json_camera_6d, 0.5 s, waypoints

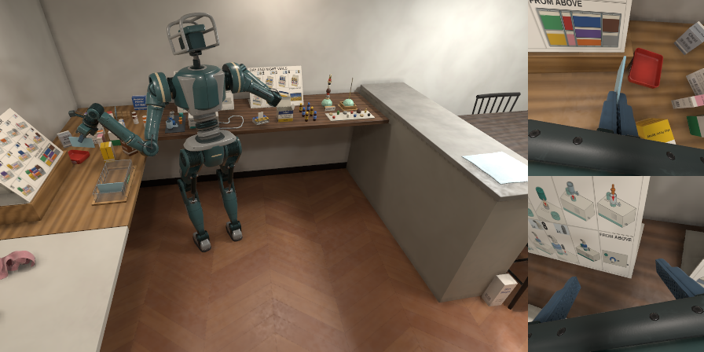R -233 -642 2258, -38 31 87, 81 -34 48, 110. L -935 -186 1599, -63 59 51, 10 -58 81, 2. Base. Camera 1776, 1 -81 -58
{"right": {"position": [-0.233, -0.642, 2.258], "rotation": [-0.443, -0.888, 0.124, 0.812, -0.339, 0.475], "gripper": 0.110}, "left": {"position": [-0.935, -0.186, 1.599], "rotation": [-0.774, -0.553, -0.308, 0.097, -0.585, 0.806], "gripper": 0.002}, "base": [0.000, 0.000, 0.000]}

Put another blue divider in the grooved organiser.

{"right": {"position": [-0.233, -0.642, 2.258], "rotation": [-0.443, -0.888, 0.124, 0.812, -0.339, 0.475], "gripper": 0.110}, "left": {"position": [-0.784, -0.088, 1.503], "rotation": [-0.773, -0.439, -0.459, -0.142, -0.585, 0.798], "gripper": 0.000}, "base": [0.000, 0.000, 0.000]}
